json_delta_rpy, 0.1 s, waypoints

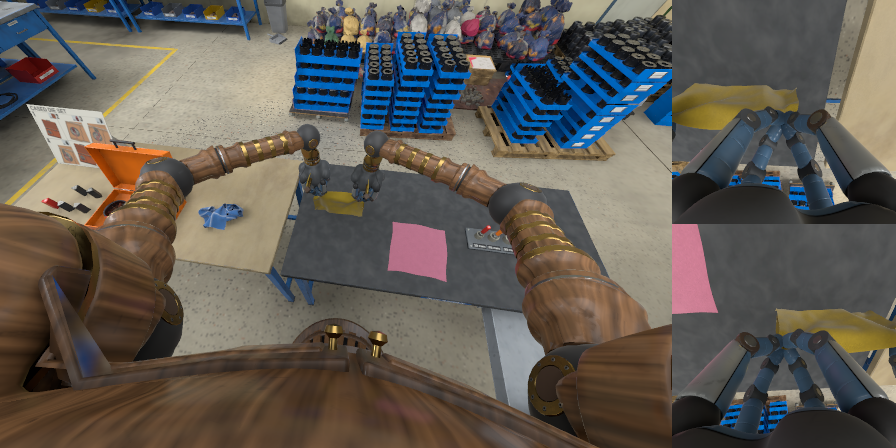R 709 -17 963, 0 5 -100, 71 70 4, 2, tips 0 -12 179, 12 -3 177, 0 10 180, -11 1 180. L 709 181 963, 0 -5 -100, -71 71 -4, 5, tips 0 11 179, 11 1 178, 0 -14 179, -7 -1 179. Base. Camera 106 11 1743, 50 7 -86, 15 -99 0

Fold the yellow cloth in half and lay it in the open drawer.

{"right": {"position": {"x": -0.3, "y": 0.4, "z": -0.2}, "grip": 0.00, "thumb": {"thumb_x": 0.0, "thumb_y": 15.2, "thumb_z": -8.7}, "index": {"index_x": -18.2, "index_y": 2.9, "index_z": -10.7}, "middle": {"middle_x": 0.5, "middle_y": -23.4, "middle_z": -14.8}, "ring": {"ring_x": 23.4, "ring_y": -0.6, "ring_z": -14.6}}, "left": {"position": {"x": 0.5, "y": 0.8, "z": 0.1}, "grip": 0.00, "thumb": {"thumb_x": 0.0, "thumb_y": -15.8, "thumb_z": -9.4}, "index": {"index_x": -18.4, "index_y": -1.5, "index_z": -11.8}, "middle": {"middle_x": 0.2, "middle_y": 23.1, "middle_z": -14.0}, "ring": {"ring_x": 22.0, "ring_y": 1.6, "ring_z": -15.1}}, "base": {"forward": -0.1, "left": 0.0, "turn_left": 0.0}}
